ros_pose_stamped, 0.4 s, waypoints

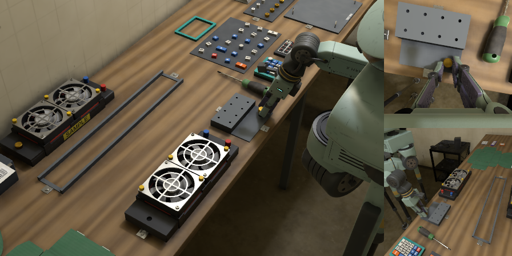R 526 -239 34, 32 8 -94, 24 -97 -1, 19. Base. Camera 20 813 1025, 43 -59 -68, -80 -60 1
pose: {position: {x: 0.5258, y: -0.2391, z: 0.0338}, orientation: {x: -0.978, y: -0.117, z: -0.169, w: 0.023}}
gripper: {position: 0.0191}
base: {forward: 0.0000, left: 0.0000, turn_left: 0.000}

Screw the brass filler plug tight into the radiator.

pose: {position: {x: 0.5258, y: -0.2392, z: 0.0297}, orientation: {x: -0.978, y: -0.116, z: -0.169, w: 0.019}}
gripper: {position: 0.0097}
base: {forward: 0.0000, left: -0.0001, turn_left: 0.000}
